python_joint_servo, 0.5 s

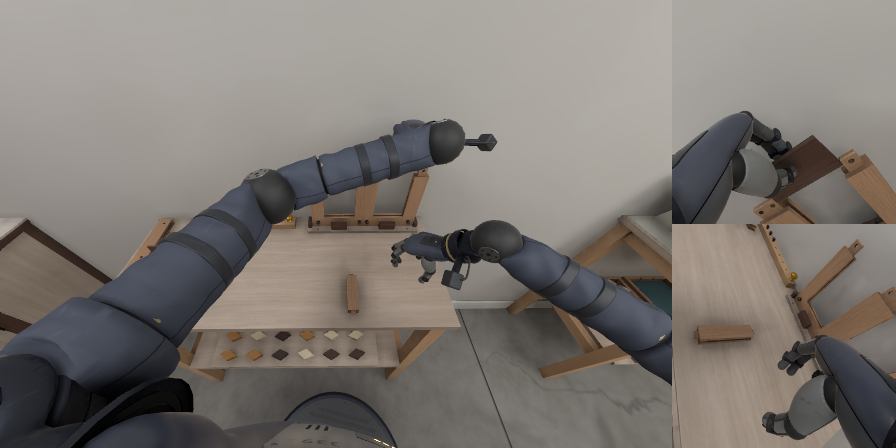R joints 53 49 -63 118 65 -62 5, 465 -102 121, 1 0 -100, 53 85 1, 56, tips 15 11 125, 23 82 126, 6 82 125, -10 40 66, -22 39 59. L joints 82 -2 -73 70 12 -89 74, 703 -56 304, 44 12 -89, -87 -20 -46, 2, tips 15 -38 124, 24 -56 126, 6 -56 125, -10 -41 58, -22 -41 53. Torso joints 766. Base. Head 12 47. Camera 128 16 617, 67 14 -73, 21 -98 0
right.servo_j([0.925, 0.853, -1.098, 2.066, 1.134, -1.074, 0.084])
right.gripper.move(0.056)
right.move_thumb(0.015, 0.011, 0.125)
right.move_index(0.023, 0.082, 0.126)
right.move_middle(0.006, 0.082, 0.125)
right.move_ring(-0.010, 0.040, 0.066)
right.move_little(-0.022, 0.039, 0.059)
left.servo_j([1.424, -0.040, -1.272, 1.219, 0.217, -1.558, 1.293])
left.gripper.move(0.002)
left.move_thumb(0.015, -0.038, 0.124)
left.move_index(0.024, -0.056, 0.126)
left.move_middle(0.006, -0.056, 0.125)
left.move_ring(-0.010, -0.041, 0.058)
left.move_little(-0.022, -0.041, 0.053)
torso.move(0.766)
base.move(0.000, 0.000, 0.000)
head.move(0.209, 0.821)

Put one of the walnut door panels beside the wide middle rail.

right.servo_j([0.927, 0.853, -1.096, 2.067, 1.136, -1.076, 0.085])
right.move_middle(0.006, 0.083, 0.125)
right.move_little(-0.021, 0.039, 0.059)
left.servo_j([1.434, -0.030, -1.309, 1.221, 0.243, -1.547, 1.324])
left.gripper.move(0.000)
left.move_thumb(0.016, -0.045, 0.122)
left.move_index(0.023, -0.052, 0.124)
left.move_middle(0.006, -0.053, 0.124)
left.move_ring(-0.010, -0.042, 0.057)
left.move_little(-0.021, -0.040, 0.053)
torso.move(0.765)
head.move(0.211, 0.820)
